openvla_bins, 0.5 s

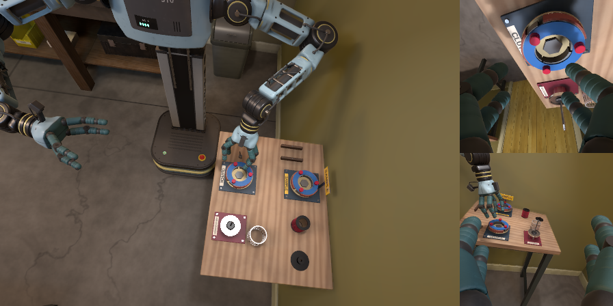R -364 -27 645, 96 29 3, -19 70 -69, 112, tips 19 -66 131, 19 66 131, -19 66 131, -19 -66 131. L 25 20 864, -25 72 64, 91 40 -11, 59, tips 19 38 132, 19 -37 132, -19 -39 132, -19 38 132. Base. Camera 906, 9 -43 -90

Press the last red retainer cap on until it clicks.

128 128 128 128 128 128 255 128 128 128 128 128 128 128 128 128 128 128 128 179 90 112 132 149 163 162 128 128 128 128 128 128 128 129 128 128 128 128 128 128 128
